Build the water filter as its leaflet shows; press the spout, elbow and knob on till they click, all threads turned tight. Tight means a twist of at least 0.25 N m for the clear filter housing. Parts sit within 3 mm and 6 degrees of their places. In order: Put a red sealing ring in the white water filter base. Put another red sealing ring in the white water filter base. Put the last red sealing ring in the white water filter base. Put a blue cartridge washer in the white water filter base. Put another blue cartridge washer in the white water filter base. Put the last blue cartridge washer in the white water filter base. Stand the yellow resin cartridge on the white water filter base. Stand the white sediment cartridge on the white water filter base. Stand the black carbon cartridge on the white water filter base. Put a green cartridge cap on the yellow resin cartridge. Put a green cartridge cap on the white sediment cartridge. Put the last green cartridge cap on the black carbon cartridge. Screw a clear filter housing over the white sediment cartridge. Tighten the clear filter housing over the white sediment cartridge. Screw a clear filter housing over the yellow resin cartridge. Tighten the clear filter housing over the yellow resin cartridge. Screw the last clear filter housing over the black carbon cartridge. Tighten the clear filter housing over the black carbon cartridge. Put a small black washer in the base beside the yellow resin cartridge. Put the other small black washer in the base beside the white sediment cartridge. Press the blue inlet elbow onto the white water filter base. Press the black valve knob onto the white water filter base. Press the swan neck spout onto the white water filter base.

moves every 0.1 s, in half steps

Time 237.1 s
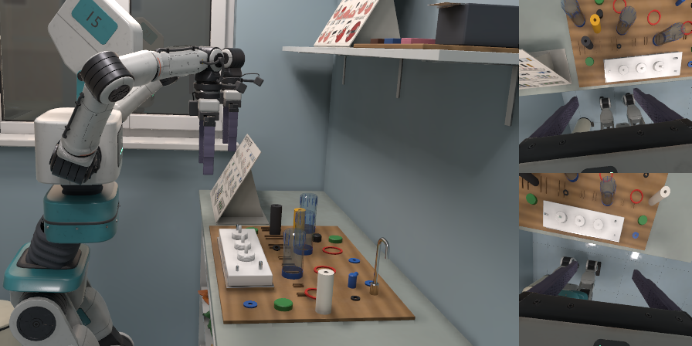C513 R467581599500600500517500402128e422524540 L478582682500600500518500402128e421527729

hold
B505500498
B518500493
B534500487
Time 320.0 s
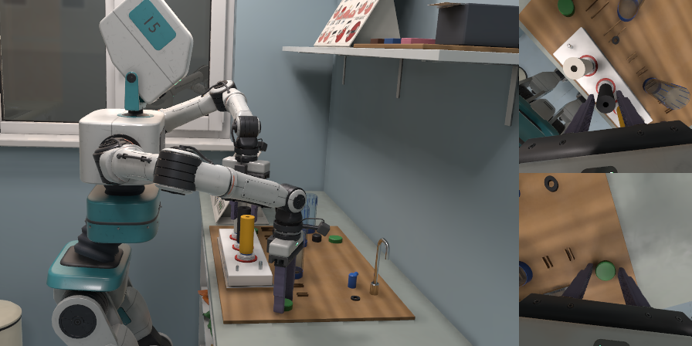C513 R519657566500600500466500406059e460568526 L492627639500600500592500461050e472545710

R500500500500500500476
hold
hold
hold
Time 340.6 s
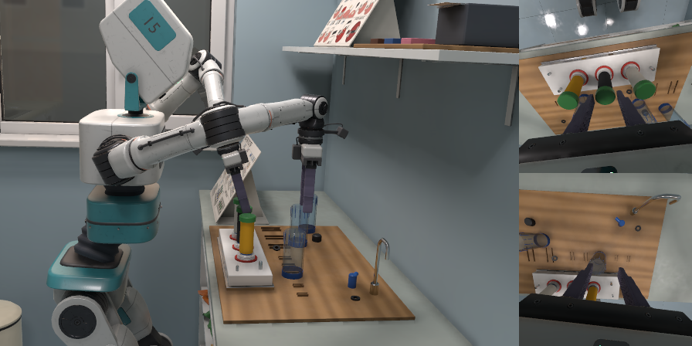C513 R533608610500600500503500400058e480549558 L493619638531595504487500599058e456522702

hold
R498502502 L500498502
R494514506500496500500 L502480504500498500500
R490530512500490500514 L510460508498494502500
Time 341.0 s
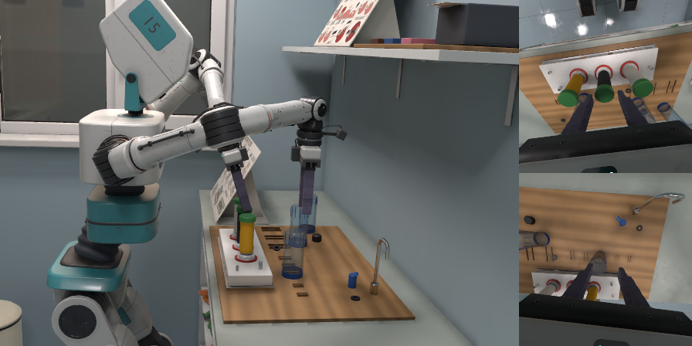C513 R532610611500600500505500400058e480549558 L494615639531595504486501599057e455522702

R482546518500486500500e502510496 L530450528494484506500
R476558522500484500500 L550454548492474510514
R480550522500486500500 L564476564490466512500e512512544
R486536514500490500500 L572500570488462514500
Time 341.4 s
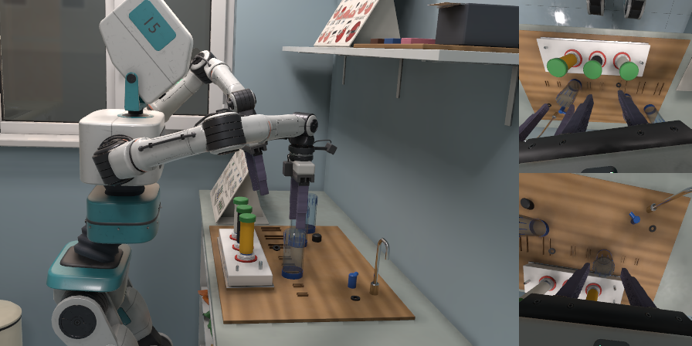C513 R528621616500600500516500401072e481552557 L506608650522597503465505593059e456523712

R492520508 L574516570490460514500
R498506502 L572526570492458514500
L570532570494460514500
L570536568494460512500
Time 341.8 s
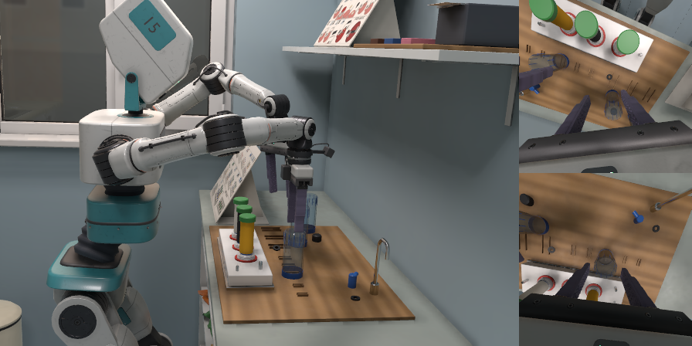C513 R527623616500600500517500402072e481553557 L522614666510600501437505577071e464532718

L568538566494462512500
L564538562496464512500
L550532548500472510500
L534522532500482506500
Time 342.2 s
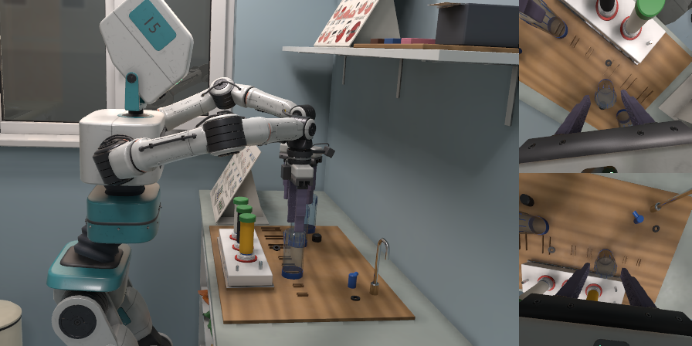C513 R527623616500600500517500402072e481553557 L534622678500600500420500559071e471543718

L518510516500490502500
L506504506
hold
hold
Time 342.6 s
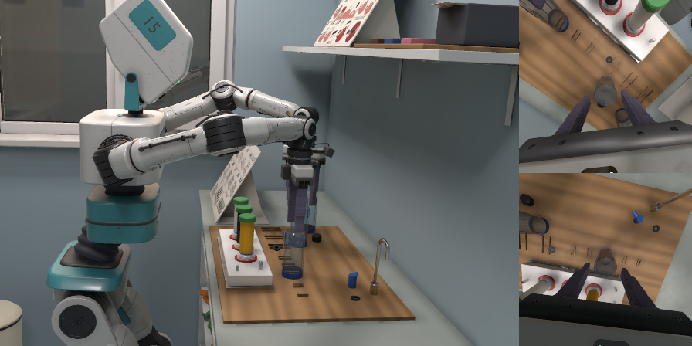C513 R527623616500600500517500402072e481553557 L536623679500600500418500557071e472546718

hold
hold
L500510500
L500524498
L500538498e508522508
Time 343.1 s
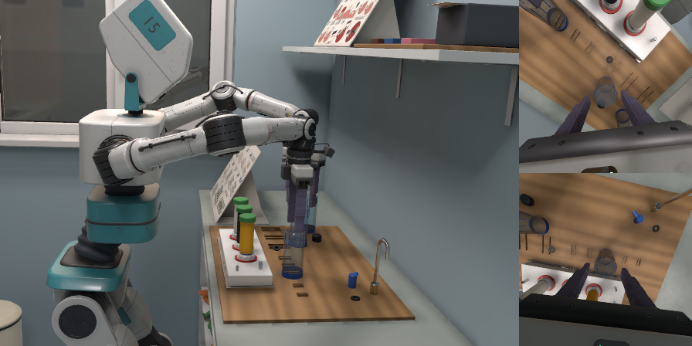C513 R527623616500600500517500402072e481553557 L536625679500600500418500557071e472547718

L500546500e508526512
L500540500e506520508
L500528500
L500514500
